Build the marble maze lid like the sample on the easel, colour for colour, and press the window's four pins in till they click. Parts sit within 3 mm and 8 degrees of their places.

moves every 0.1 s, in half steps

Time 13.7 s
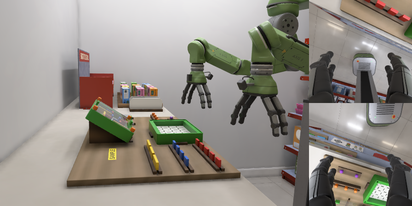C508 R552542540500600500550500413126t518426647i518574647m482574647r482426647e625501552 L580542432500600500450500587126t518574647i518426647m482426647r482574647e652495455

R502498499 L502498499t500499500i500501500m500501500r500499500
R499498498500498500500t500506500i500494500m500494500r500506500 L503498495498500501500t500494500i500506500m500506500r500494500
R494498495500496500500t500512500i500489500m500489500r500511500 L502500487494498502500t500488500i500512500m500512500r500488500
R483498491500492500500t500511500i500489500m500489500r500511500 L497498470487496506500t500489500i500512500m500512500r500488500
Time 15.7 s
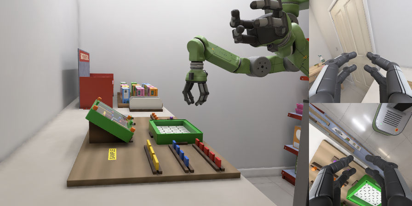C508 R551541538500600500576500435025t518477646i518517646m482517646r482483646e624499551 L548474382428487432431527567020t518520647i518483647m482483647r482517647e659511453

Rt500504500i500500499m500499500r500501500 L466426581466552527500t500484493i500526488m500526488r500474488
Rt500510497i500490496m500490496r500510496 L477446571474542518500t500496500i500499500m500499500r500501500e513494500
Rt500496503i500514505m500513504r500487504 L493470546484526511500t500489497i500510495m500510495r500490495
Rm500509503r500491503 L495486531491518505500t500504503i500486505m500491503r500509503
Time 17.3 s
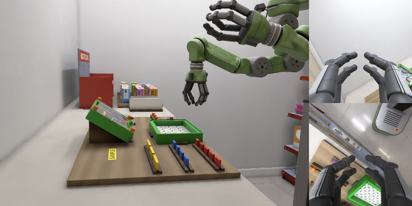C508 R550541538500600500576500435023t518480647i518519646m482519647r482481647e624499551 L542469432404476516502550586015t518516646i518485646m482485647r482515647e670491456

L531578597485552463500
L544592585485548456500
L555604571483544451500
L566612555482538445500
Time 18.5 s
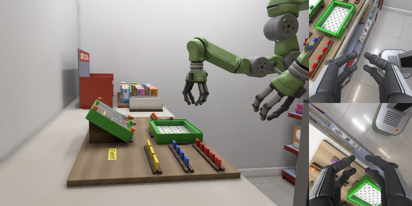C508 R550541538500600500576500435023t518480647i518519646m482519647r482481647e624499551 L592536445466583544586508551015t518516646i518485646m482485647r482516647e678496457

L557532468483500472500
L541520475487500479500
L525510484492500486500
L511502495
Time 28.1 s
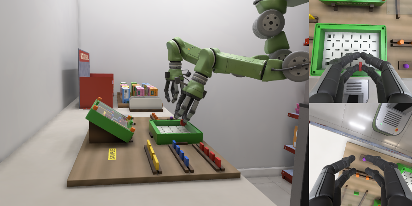C508 R528541555500600500548500412023t518480647i518519646m482519647r482481647e601499541 L530550492459591494485500599000t518506646i518493646m482491647r482510647e620499454

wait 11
L503498497
Le498550501
hold
Le496550501
Le496550501
hold
hold
L502502499
L502504499e500508500
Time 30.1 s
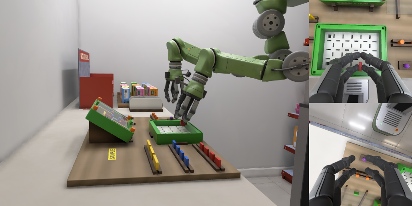C508 R528541555500600500548500412023t518480647i518519646m482519647r482481647e601499541 L530550492459591494485500599000t518506646i518493646m482491647r482510647e620499453

L501508498
L501512498
L502514499
L504514499
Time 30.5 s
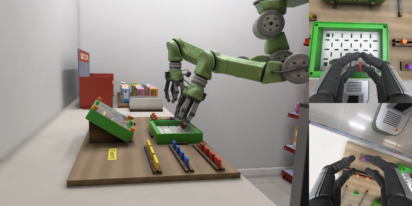C508 R528541555500600500548500412023t518480647i518519646m482519647r482481647e601499541 L530552492459591494485500599000t518506646i518493646m482491647r482510647e620500454

L503510497
L503508497
hold
hold
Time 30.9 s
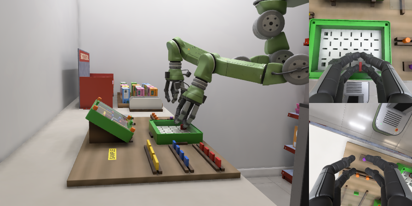C508 R528541555500600500548500412023t518480647i518519646m482519647r482481647e601499541 L530554492459591493485500599000t518506646i518493646m482491647r482510647e620501453

L502498499
hold
hold
L502500499
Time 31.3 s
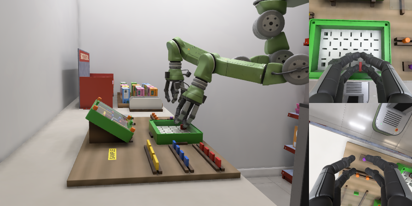C508 R528541555500600500548500412023t518480647i518519646m482519647r482481647e601499541 L530554492459591494485500599000t518506646i518493646m482491647r482510647e620501453

L502502499
Lt500501500i500501500m500505498r500495498e500508500
Lt500505501i500497501m500499499r500500499
L503500497t500508501i500494501m500496499r500504499
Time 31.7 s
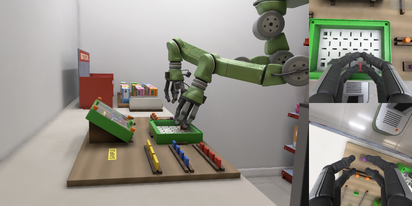C508 R528541555500600500548500412023t518480647i518519646m482519647r482481647e601500541 L530555492459591494485500599001t518509646i518492646m482490647r482510647e620502453

Li500494500m500496499r500504499
Lm500496499r500504499
L502498499m500498500r500502500
hold
L502496499
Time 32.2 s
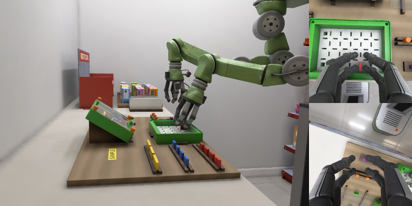C508 R528541555500600500548500412023t518480647i518519646m482519647r482481647e601500541 L530555492459591494485500599011t518514647i518487646m482486646r482514646e620502453

L501488498
L501478498t500502499i500498500m500499500r500501500
L502470499
L501470498t500501500
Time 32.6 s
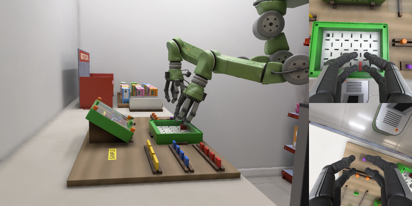C508 R528541555500600500548500412023t518480647i518519646m482519647r482481647e601500541 L530552492459591494485500599013t518515646i518486646m482486647r482514646e620501453

L500480492500506500500m500499500
L498492486500512500500
L494498473501522502500
L489498457501534502500
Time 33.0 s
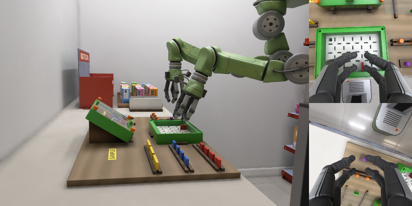C508 R528541555500600500548500412023t518480647i518519646m482519647r482481647e601500541 L529548489458591498494500600015t518515647i518485646m482485647r482515646e621501451

L487498441500546500500
L487500429500556500500
L493500419500566500500
L501498412498572501500
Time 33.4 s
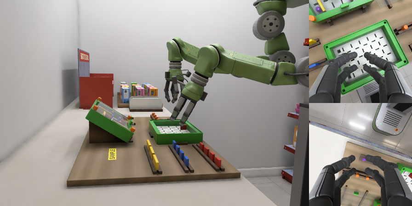C508 R528541555500600500548500412023t518480647i518519646m482519647r482481647e601500541 L526549475461591515535500594015t518515647i518485646m482484647r482515646e624502444

L509498410498574501500
L517500409500574500500
L528500412500572500500
L536500416498570501500
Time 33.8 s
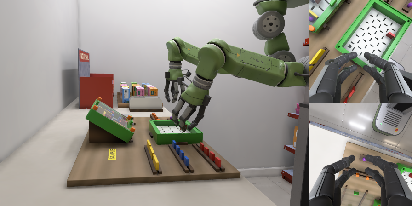C508 R528540555500600500548500412023t518480647i518519646m482519647r482481647e601500541 L529548458472590532574500567015t518515647i518485646m482484647r482515646e623502438

L537500427498564501500
L537504441499554498500
L533510455499542498500
L526518467498532499500
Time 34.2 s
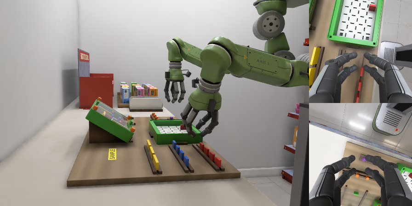C508 R528540555500600500548500412023t518480647i518519646m482519647r482481647e601500541 L537549443489590542597500525015t518515647i518485646m482484647r482515646e620501433

L516518483498518499500
L508512493499508498500
hold
hold
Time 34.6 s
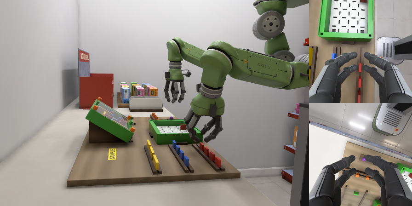C508 R528540555500600500548500412023t518480647i518519646m482519647r482481647e601500541 L540552440493591542599500516015t518515647i518485646m482484647r482515646e619501433

hold
L502500499
Le498540499
hold
Le498532501
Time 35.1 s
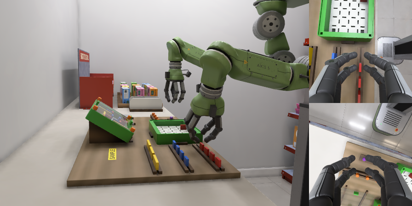C508 R528540555500600500548500412023t518480647i518519646m482519647r482481647e601500541 L540553440493591542599500516015t518515647i518485646m482484647r482515646e618503433

hold
hold
L502502501
L502506501501502502500
Re498498501 L502510501e498518501
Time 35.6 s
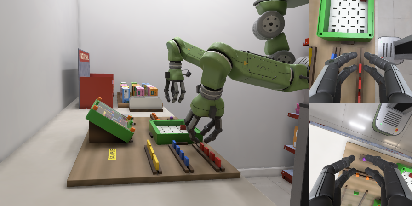C508 R528540555500600500548500412023t518480647i518519646m482519647r482481647e601500541 L540554440493591542599500515015t518515647i518485646m482484647r482515646e619503433

L502512499
L502510499
L502506499t500497500i500502500m500503500r500498500
Lt500495500i500504500m500505500r500496500
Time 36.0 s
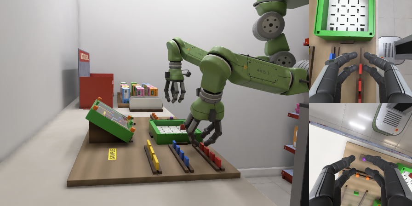C508 R528540555500600500548500412023t518480647i518519646m482519647r482481647e601499541 L540556440493591542599500515014t518515647i518485646m482485647r482515646e619506433

Lt500495500r500496500
Lt500495500i500504500m500505500r500495500
Lt500495500i500504500m500505500r500495500
Lt500495500i500504500m500505500r500495500
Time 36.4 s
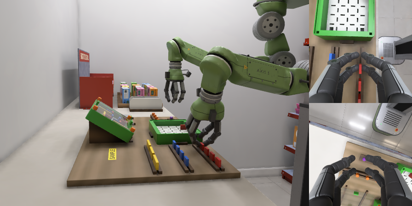C508 R528540555500600500548500412023t518480647i518519646m482519647r482481647e601499541 L540556440493591542599500515002t518507647i518490646m482490647r482510647e619506433

L502498499t500496500i500504501m500500499r500501500
L502488499i500504500m500500499r500501499
L501474502i500505500
L498456509t500496498i500505498m500508498r500492498
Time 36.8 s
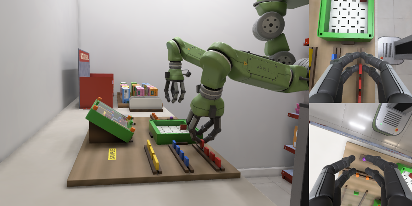C508 R528540555500600500548500412023t518480647i518519646m482519647r482481647e601499541 L539553440493591542599500515000t518506647i518492647m482490647r482512647e618504433

L497448520i500504497r500492498
L490460538i500504497
L485482556
L477494576
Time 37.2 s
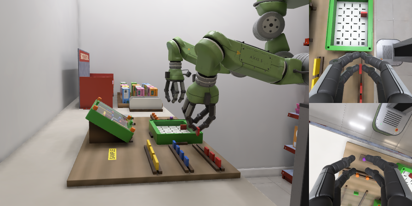C508 R528540555500600500548500412023t518480647i518519646m482519647r482481647e601499541 L536545450493591542599500515000t518505647i518492646m482491647r482510647e617500434

L471498594
L468498610500500500500
L464498619
L463498622
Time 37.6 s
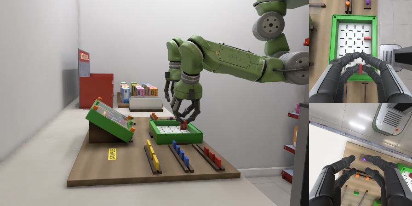C508 R528540555500600500548500412023t518480647i518519646m482519647r482481647e601499541 L528545475494591541599499515000t518505647i518492646m482491647r482510647e610500441

L465498621i500504498
L467498614
L469498601t500498498
L474500583
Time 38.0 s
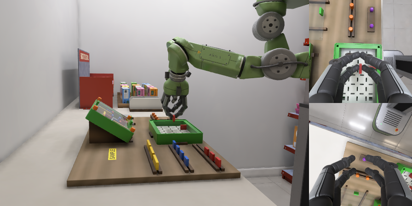C508 R528541555500600500548500412023t518480647i518519646m482519647r482481647e601499541 L521545498494591541599499515000t518505646i518492646m482491647r482510647e600497450

L481504564
L488512543
L495518525t500497499
L498516509
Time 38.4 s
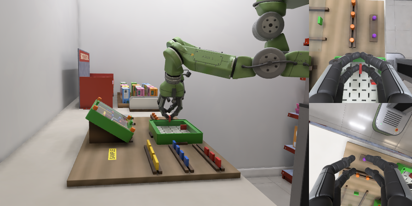C508 R528541555500600500548500412023t518480647i518519646m482519647r482481647e601499541 L518549507494591541599500515000t518505646i518492646m482491647r482510647e595496455

L500510500
L501504498
hold
Li500503499
hold
Lt500498499
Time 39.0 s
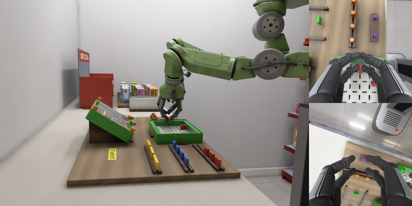C508 R528541555500600500548500412023t518480647i518519646m482519647r482481647e601499541 L518550507494591542599500515000t518505646i518492646m482491647r482510647e595497455

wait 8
L503500497
L505504494
L505508494
L503512497
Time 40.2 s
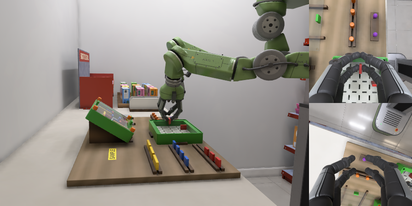C508 R528541555500600500548500412023t518480647i518519646m482519647r482481647e601499541 L518551507494591542599500515000t518505646i518492646m482491647r482510647e595498455

L501514498t500497499
L501512498
L504508499
L504506499
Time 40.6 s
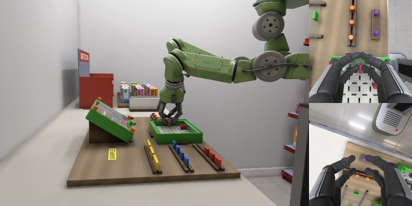C508 R528541555500600500548500412023t518480647i518519646m482519647r482481647e601499541 L518554507494591542599500515000t518505646i518492646m482491647r482510647e596499455

hold
hold
hold
L502502499
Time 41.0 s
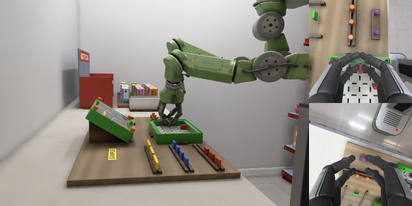C508 R528541555500600500548500412023t518480647i518519646m482519647r482481647e601499541 L518554507493591542599500515000t518505646i518492646m482491647r482510647e596499455

L502504499t500498499
Lt500501499i500501499m500504498r500496498
Lt500506500i500496500m500499499r500500499
Lt500509501i500493501m500496500r500503500
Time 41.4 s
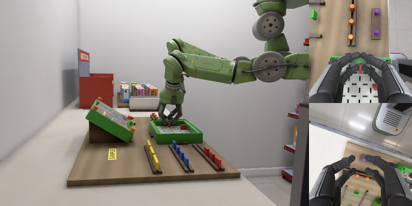C508 R528541555500600500548500412023t518480647i518519646m482519647r482481647e601499541 L518555507494591542599500515002t518508646i518491646m482490647r482511647e595499455

Lt500508501m500495500r500504500
Lr500504500
Lt500501500i500499500r500502500
hold
L503496497
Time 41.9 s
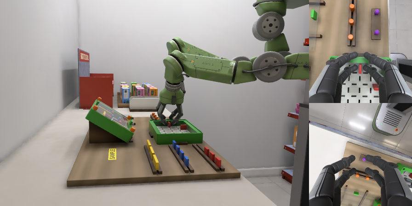C508 R528541555500600500548500412023t518480647i518519646m482519647r482481647e601499541 L518555507494591542599500515013t518515647i518486647m482486647r482514647e595499455

L503488497
L502478499t500501500i500499500m500499500r500501500
L502472499
L503470497
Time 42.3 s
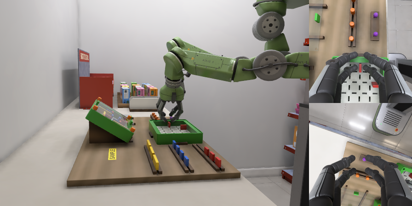C508 R528541555500600500548500412023t518480647i518519646m482519647r482481647e601499541 L518552507493591542599500515013t518515647i518486647m482485647r482515647e595498455

L505480488i500499500
L508492479
L513498461
L518498442
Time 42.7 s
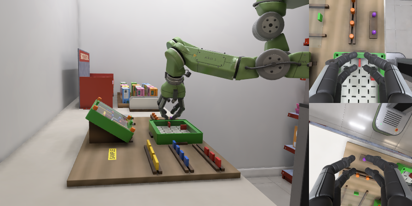C508 R528541555500600500548500412023t518480647i518519646m482519647r482481647e601499541 L520549502493591542599500515015t518515647i518485647m482485647r482515647e598498453

L524498420
L530498404
L535500387
L537500378e541512456
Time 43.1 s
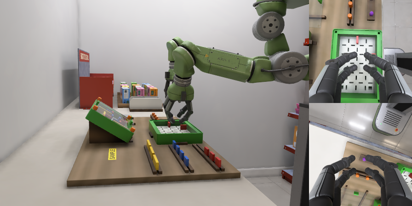C508 R528541555500600500548500412023t518480647i518519646m482519647r482481647e601499541 L526548482493591542599501516015t518515647i518485647m482485647r482515647e606500444

Re498500501 L538500376e536522460
L538500376
L536500377
L537498378499498498500
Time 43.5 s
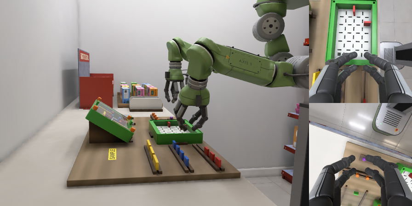C508 R528540555500600500548500412023t518480647i518519646m482519647r482481647e601499541 L534548455493590542599501516015t518515647i518484647m482485647r482515647e614502436

L534500390
L530500404
L525502422
L520504440
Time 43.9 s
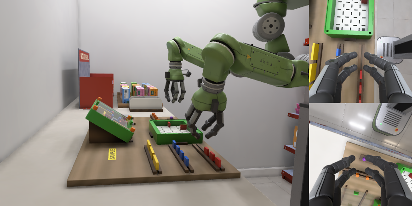C508 R528540555500600500548500412023t518480647i518519646m482519647r482481647e601499541 L539548436493590542599500517015t518515647i518484647m482485647r482515647e618501431

L513512465
L507518481498500501500
L504518493
L502512499
